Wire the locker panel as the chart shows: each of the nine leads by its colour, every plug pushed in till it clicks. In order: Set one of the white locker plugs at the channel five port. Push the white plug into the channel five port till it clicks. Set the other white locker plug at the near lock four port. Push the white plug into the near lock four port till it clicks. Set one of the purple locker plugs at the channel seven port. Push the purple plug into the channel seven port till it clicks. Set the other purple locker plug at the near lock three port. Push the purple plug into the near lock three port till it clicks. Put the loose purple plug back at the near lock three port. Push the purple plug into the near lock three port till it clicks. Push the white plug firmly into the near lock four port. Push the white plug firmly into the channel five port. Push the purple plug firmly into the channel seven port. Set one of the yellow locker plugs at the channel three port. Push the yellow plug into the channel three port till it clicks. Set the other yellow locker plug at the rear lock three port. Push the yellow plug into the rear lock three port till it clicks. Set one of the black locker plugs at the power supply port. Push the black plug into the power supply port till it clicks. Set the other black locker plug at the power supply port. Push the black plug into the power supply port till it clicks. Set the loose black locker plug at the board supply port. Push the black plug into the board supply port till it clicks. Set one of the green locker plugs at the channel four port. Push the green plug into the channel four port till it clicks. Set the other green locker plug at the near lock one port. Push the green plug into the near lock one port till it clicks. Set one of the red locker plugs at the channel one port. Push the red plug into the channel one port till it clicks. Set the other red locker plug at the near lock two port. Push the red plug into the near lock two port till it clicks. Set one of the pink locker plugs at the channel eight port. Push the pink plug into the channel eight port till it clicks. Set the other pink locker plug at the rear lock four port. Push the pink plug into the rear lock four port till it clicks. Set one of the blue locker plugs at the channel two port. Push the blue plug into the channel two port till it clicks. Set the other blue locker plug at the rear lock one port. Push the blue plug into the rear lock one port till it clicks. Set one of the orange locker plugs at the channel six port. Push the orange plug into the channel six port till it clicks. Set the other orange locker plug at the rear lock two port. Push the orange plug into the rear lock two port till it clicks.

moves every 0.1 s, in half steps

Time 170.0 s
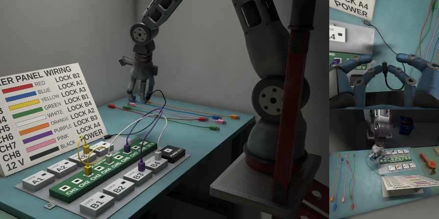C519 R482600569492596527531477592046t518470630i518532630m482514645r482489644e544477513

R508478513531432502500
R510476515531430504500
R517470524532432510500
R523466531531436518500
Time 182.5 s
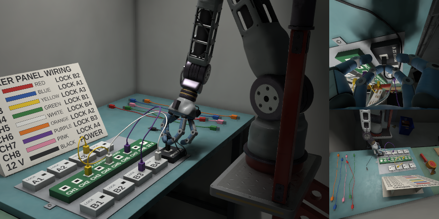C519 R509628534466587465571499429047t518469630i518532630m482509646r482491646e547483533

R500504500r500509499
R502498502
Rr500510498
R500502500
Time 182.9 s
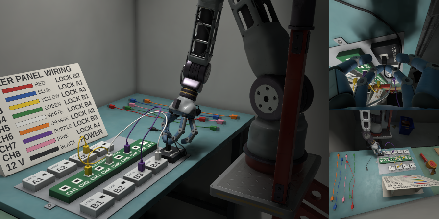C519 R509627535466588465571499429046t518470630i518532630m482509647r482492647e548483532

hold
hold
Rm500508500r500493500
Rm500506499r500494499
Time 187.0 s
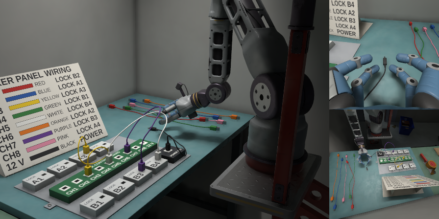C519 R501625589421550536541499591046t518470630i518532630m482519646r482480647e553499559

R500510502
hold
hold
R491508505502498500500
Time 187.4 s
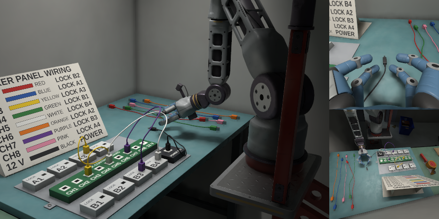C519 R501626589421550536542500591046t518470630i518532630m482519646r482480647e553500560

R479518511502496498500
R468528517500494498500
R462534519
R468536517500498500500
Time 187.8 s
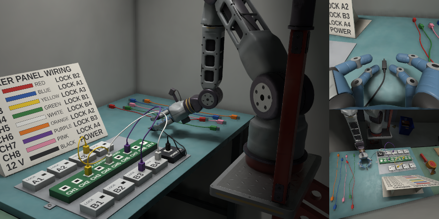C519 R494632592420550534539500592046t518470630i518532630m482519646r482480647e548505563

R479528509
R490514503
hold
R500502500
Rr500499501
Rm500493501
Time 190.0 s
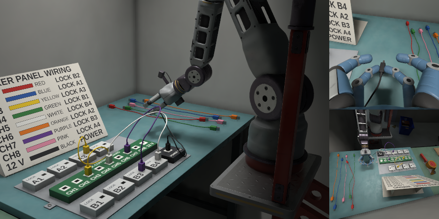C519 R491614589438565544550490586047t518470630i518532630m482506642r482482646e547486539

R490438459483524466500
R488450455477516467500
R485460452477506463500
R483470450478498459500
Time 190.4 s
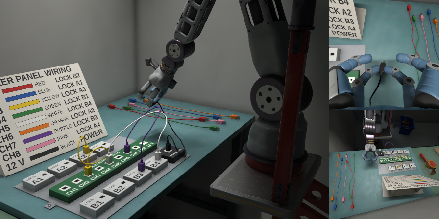C519 R489604578461584537554488583047t518470630i518532630m482506642r482482646e552475517

R479480448472498459500
R477488449466506462500
R479498450457516468500
R484506456452526474500
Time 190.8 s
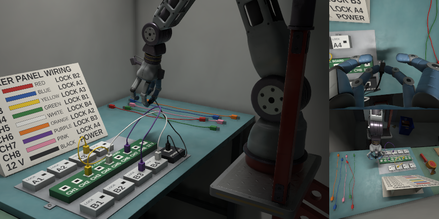C519 R485603567487598514558497581047t518470630i518532630m482506642r482482646e548476514

R484516460449530479500
R487526463447530481500
R490538469447528481500
R494548471449526481500
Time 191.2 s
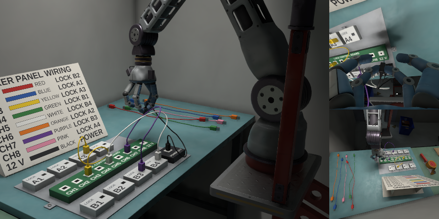C519 R483608558500597477575515564047t518470630i518532630m482506642r482482646e538483524

R496568472455520482500
R498582474463512483500
R498580482476504485500
R501562492486500490500
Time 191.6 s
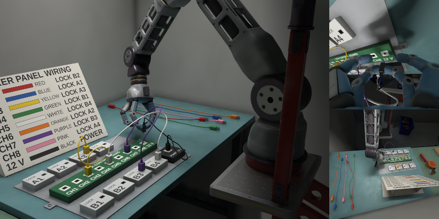C519 R483624552509589455582519554047t518470630i518532630m482506642r482482646e526497537

R499534496
R500512500
hold
hold
Rm500490495r500506501
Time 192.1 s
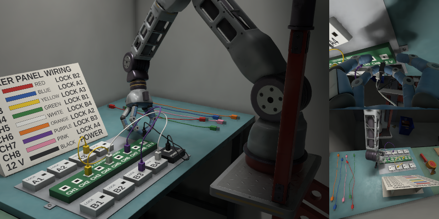C519 R483627552510588454582519554047t518470630i518532630m482506642r482482646e523500539

Rm500487493r500514495
Rm500488493
Rm500490494
hold
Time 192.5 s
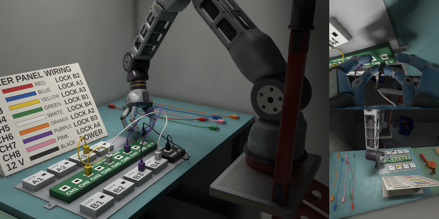C519 R483627552510588454582519554047t518470630i518532630m482505641r482482647e523500539

hold
Rm500489495
hold
hold
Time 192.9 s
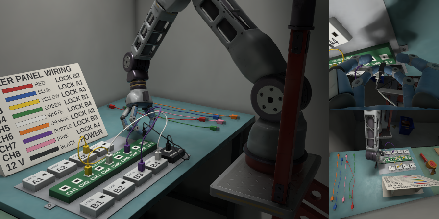C519 R483627552510588454582519554046t518470630i518532630m482506641r482482647e523500539

R500504498490500503500
R498508498483500506500
R498508500487500506500
R500506498
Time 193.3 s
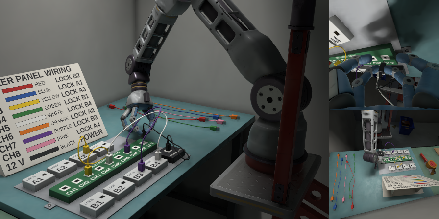C519 R483628551507584447581527553046t518470630i518532630m482506641r482482647e523503543

R502508498
R502514500
R500516500
R500514500
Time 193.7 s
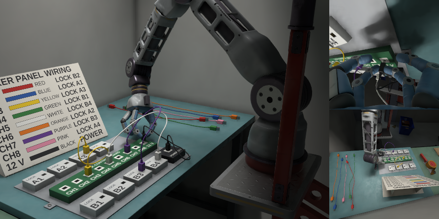C519 R483631551507584447581527552046t518470630i518532630m482506641r482482647e522504544

R500512498
R502514498
hold
R500508498
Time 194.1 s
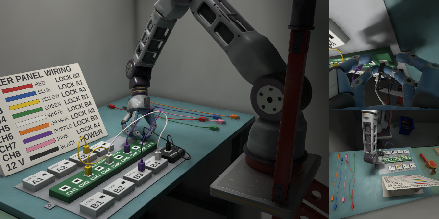C519 R483632551507584446581527552046t518470630i518532630m482505641r482482646e521505544

hold
hold
Rm500509502r500496500
Rm500507500r500493500
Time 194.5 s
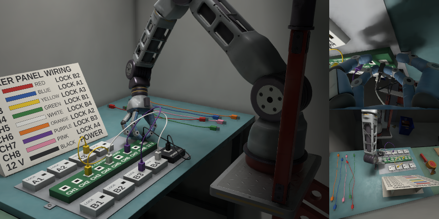C519 R483632551507584446581527552047t518470630i518532630m482507641r482480646e521505544

Rm500506499r500491500
Rm500508501r500494500
Rm500513504r500499500
Rm500510504r500503500
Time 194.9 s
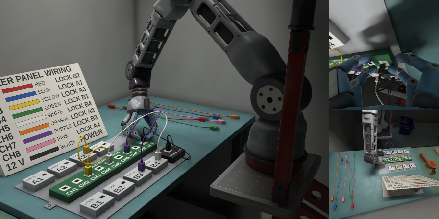C519 R483633551507584447581527552047t518469630i518532630m482518643r482474646e521506544

Rm500506503
Rm500503502
Rm500502502
Rm500501502
Rm500501502
Rm500501502
R500500498502500498500m500503502
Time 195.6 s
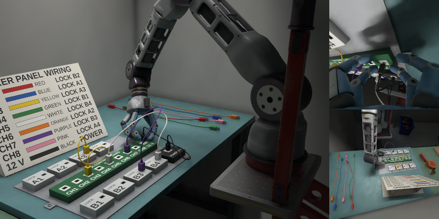C519 R483633551507584447581526552046t518470630i518532630m482521646r482477646e521505544

R497490496506500485500m500504502
R495478495510500472500m500506502
R494470497512500468500m500502500
R495470497512498468500m500499499
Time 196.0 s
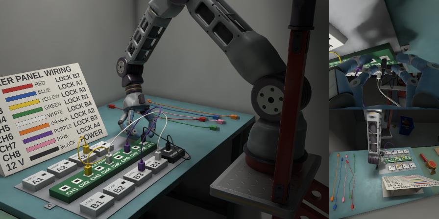C519 R482628550521585452584509554046t518470630i518532630m482526648r482477646e518505540

R496482499507498481500
R498494498503500494500m500498499
hold
hold
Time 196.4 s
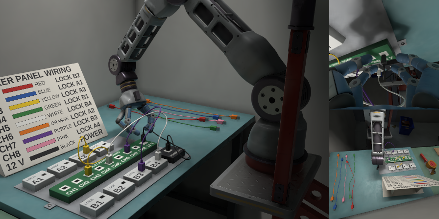C519 R482626550529585455584500554046t518470630i518532630m482523647r482477646e516505538

hold
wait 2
R500502498
hold
hold
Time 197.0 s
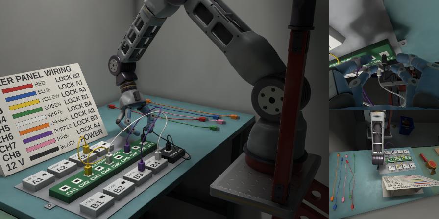C519 R482626550529585455584500554047t518469630i518532630m482523647r482477646e516505538

hold
Rm500492500r500507501
hold
Rm500492500r500507501
Rm500491499r500509499
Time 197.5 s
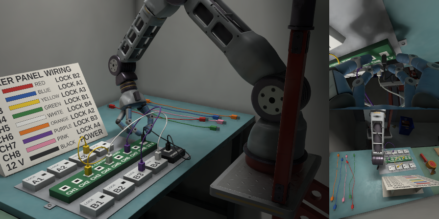C519 R482626550529585455584500554046t518470630i518532630m482516647r482483647e516505538

Rm500491499r500510498
Rm500491499r500509498
hold
Rm500495499r500504499
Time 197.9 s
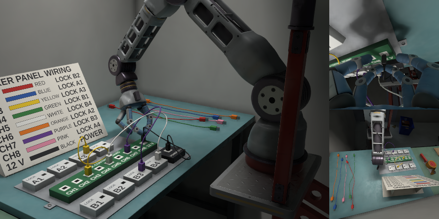C519 R482626550529585455584500554046t518470630i518532630m482509647r482491646e516505538

Rm500493497r500507498
Rm500491496r500510497
Rm500490495r500511497
Rm500489495r500512496
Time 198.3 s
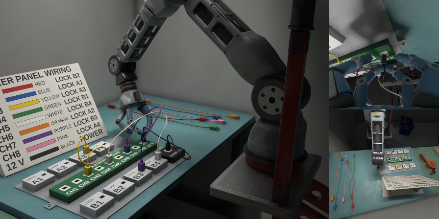C519 R482626550529585455584500554046t518470630i518532630m482509647r482492647e516505538

Rm500488494r500513494
R500508500m500487494
R502514500
R502520500m500496499r500502499
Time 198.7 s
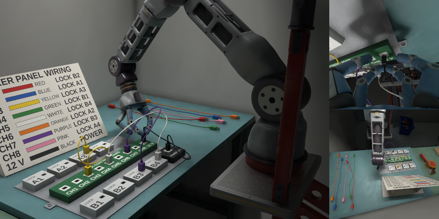C519 R482627550529584455584500554046t518470630i518532630m482509646r482492646e516505538

R502522498500500500500m500493498r500503499
Rm500491497r500504498
R500510500m500489496r500506498
R498504502m500488496r500508497
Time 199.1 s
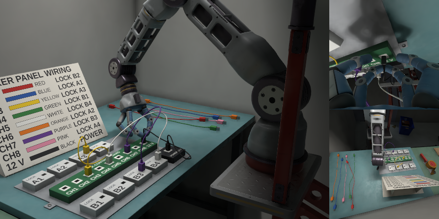C519 R483629550529584454584500554047t518469630i518532630m482508646r482491646e515507539

R498496502m500488495r500511496
R498496502
hold
Rm500497498r500505499
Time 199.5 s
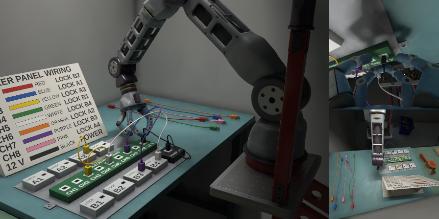C519 R482628550529584455584500554046t518470630i518532630m482508647r482491646e515506539

Rm500495497r500507498
Rm500506499r500494499
Rm500506499
Rm500506499r500494499
Rm500508500r500492500
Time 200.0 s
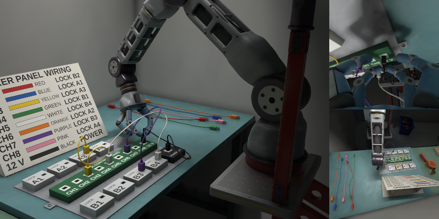C519 R482628550529584455584500554046t518470630i518532630m482513645r482486645e516506539

Rm500507501r500493501
Rm500505501r500495501
Rm500502501r500498501
hold
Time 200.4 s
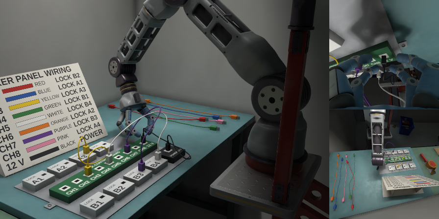C519 R482628550529584455584500554046t518470630i518532630m482520646r482480647e516506539

hold
hold
R493476511503500504500
R487448524508502511500
R482422545514506516500
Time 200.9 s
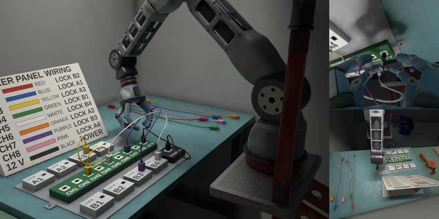C519 R480621554524588458584503553046t518470630i518532630m482520646r482480647e518503537

R479410564515508522500
R481410581512508531500
R485422595506506540500
R490444604501502552500
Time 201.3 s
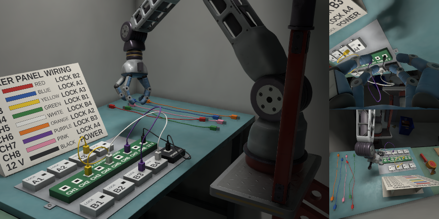C519 R475603573498593464584521550046t518470630i518532630m482520646r482480647e530494537

R495464608500496561500
R497482607505494564500
R498498605511492565500
R502506603519492564500
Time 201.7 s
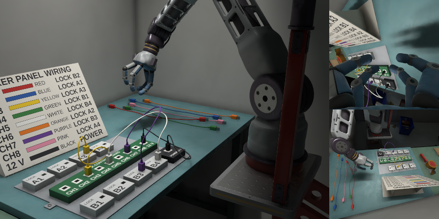C519 R473599596457584467563554556046t518470630i518532630m482520646r482480647e541494547

R504512602529494563500
R502518603539496559500
R502522603548498552500
R498528601554500543500
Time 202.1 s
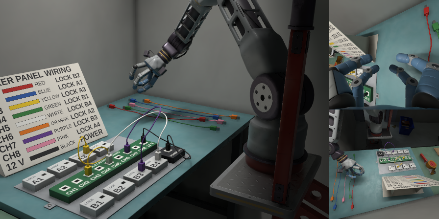C519 R473602619427567488538555575046t518470630i518532630m482520646r482480647e549500558

R496532600561502534500
R494542602564504523500
R492550604565506515500
R488566601561506506500
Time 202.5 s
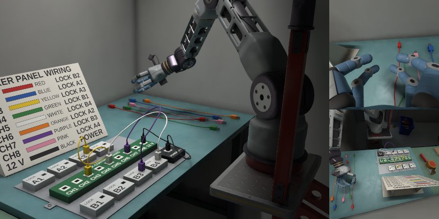C519 R472611643417553518534521592046t518470630i518532630m482520646r482480647e549509567

R486576591552508499500
R488574562534506495500
R492562531516504496500
R493538511
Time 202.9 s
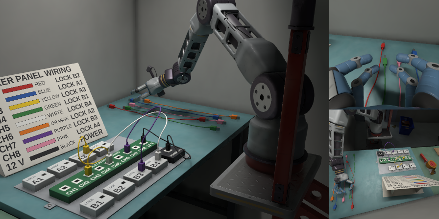C519 R470625655420550532537500593046t518470630i518532630m482520646r482480647e545523575

hold
hold
hold
R488508504
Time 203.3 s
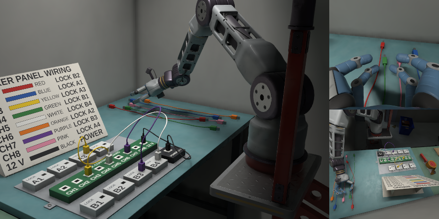C519 R470625655420550532537500593046t518470630i518532630m482520646r482480647e545524575

R477518509
R466530515502502500500
R462536517
R465536513
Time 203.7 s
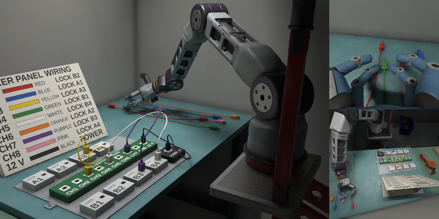C519 R462632658420550533538500593046t518470630i518532630m482520646r482480647e540531577

R479528507
R490516503
hold
hold
Rm500493501r500507501
